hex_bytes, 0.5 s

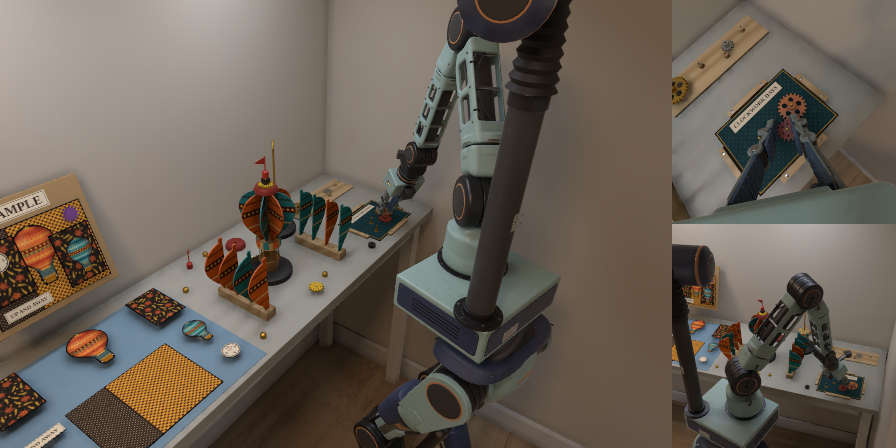R 177 744 1331, -22 85 48, 91 0 41, 24. Base. Camera 794, 2 52 85, 100 -3 0

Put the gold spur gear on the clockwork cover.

AA346683F9B47C24C9D2B800800800
